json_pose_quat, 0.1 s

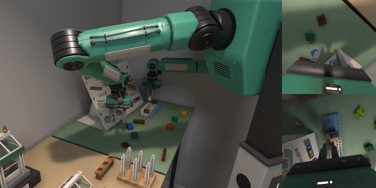R 602 137 77, -1 0 -100, -70 -71 1, 15. L 366 422 82, 0 -1 -100, 35 94 -1, 50. Base. Camera -521 694 608, 85 -37 -38, -37 -93 7
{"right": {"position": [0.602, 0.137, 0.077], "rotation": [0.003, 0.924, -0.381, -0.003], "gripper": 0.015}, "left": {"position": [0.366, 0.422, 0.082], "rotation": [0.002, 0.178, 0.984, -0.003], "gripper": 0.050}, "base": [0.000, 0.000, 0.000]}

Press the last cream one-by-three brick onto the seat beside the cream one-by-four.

{"right": {"position": [0.605, 0.137, 0.065], "gripper": 0.008}, "left": {"position": [0.366, 0.421, 0.082]}}
